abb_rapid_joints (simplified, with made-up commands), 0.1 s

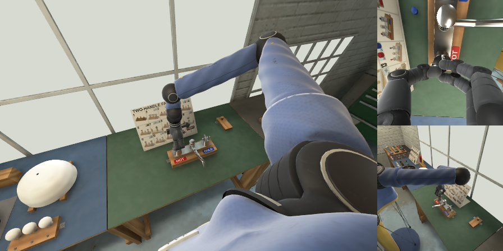R joints 96 52 -118 121 -68 -9 -11, 605 -297 137, 0 1 -100, -98 21 0, 0, tips 0 -8 154, 15 7 157, -15 6 157. Torso joints 882. Base. Camera 123 -54 850, 58 -40 -71, -57 -82 0
MoveAbsJ [96.0,51.9,-117.7,121.0,-68.0,-8.7,-11.0], v10, fine, tool0;
g_MoveTo 0.0;
Set_thumb [0.0,-8.2,154.2];
Set_index [15.2,6.6,157.4];
Set_middle [-15.2,6.5,156.9];
Set_torso [882.1];
Set_base [0.0,0.0,0.0];

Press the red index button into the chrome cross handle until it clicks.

MoveAbsJ [96.6,51.9,-117.2,121.9,-68.9,-8.3,-10.1], v80, fine, tool0;
g_MoveTo 19.2;
Set_thumb [0.0,-22.5,159.1];
Set_index [15.2,20.6,160.4];
Set_middle [-15.2,20.5,159.9];
